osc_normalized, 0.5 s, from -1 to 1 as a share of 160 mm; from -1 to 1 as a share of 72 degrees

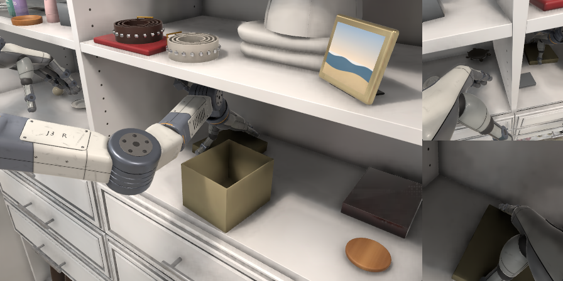R 618 -262 11, 6 23 -97, 99 -12 4, 96, tips 15 -37 106, 24 133 109, 3 135 116, -16 135 107, -38 123 86. L 319 -28 181, 9 -46 -88, -99 -15 -3, 96, tips 15 12 123, 21 -106 124, 4 -106 125, -13 -107 122, -28 -104 102. Camera -56 -760 481, 69 54 -48, 62 -79 0

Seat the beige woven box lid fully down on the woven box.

[-0.445, 0.048, -0.004, -0.002, 0.007, 0.015, -1.00, 0.000, 0.000, 0.000, 0.000, 0.000, 0.000, 0.002, -0.001, 0.006, -0.001, -0.007, 0.008, 0.002, 0.004, -0.011, 0.000, 0.000, 0.000, 0.000, 0.000, 0.000, -1.00, 0.000, 0.000, 0.000, 0.000, 0.000, 0.000, 0.000, 0.000, 0.000, 0.000, 0.000, 0.000, 0.000, 0.000, 0.000]
